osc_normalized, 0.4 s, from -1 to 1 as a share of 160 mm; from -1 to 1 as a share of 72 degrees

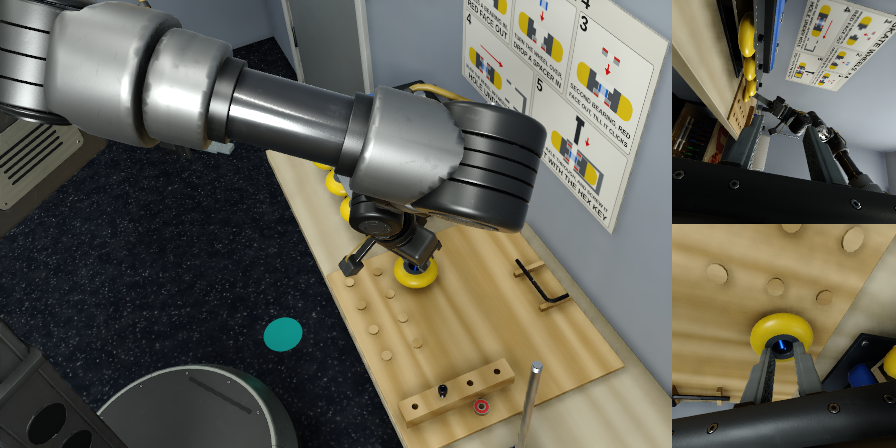R 374 -435 787, 33 -6 -94, 18 98 0, 22. L 409 -39 882, 13 -99 0, 0 0 100, 46. Camera -185 -747 1605, 52 43 -74, 51 -85 -13

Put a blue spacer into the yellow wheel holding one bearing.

[0.006, -0.001, 0.002, 0.012, 0.072, 0.007, 0.60, 0.000, 0.000, 0.000, 0.000, 0.000, 0.000, 0.17]
